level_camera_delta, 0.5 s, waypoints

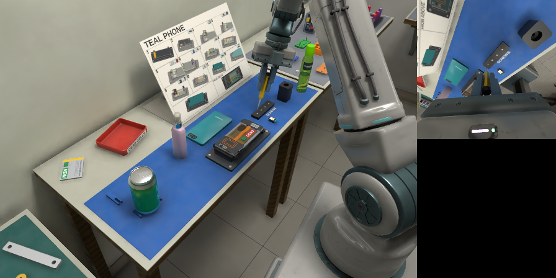R 164 523 820, -20 95 -25, 98 21 3, 14. Base. Camera 1359, 0 67 75, 100 0 0

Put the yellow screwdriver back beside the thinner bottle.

R529449525520427511486 B500500500
